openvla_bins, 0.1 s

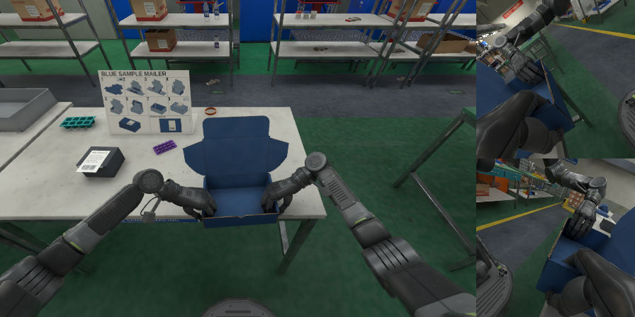R 122 189 687, -17 86 48, -98 -8 -20, 9, tips 16 34 124, 21 56 125, 4 60 125, -12 58 121, -28 61 109. L -116 198 665, 16 72 67, -99 15 7, 5, tips 16 -42 123, 21 -62 124, 4 -63 123, -12 -64 121, -27 -65 109. Base. Head 0 46. Camera 1447, 0 -69 -72

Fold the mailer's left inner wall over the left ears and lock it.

128 128 128 128 128 128 1 128 128 128 128 128 128 128 128 128 128 128 128 128 128 128 129 128 128 126 127 130 2 127 132 130 128 127 128 127 127 128 128 128 127 128 128 128 128 128 128 128 128
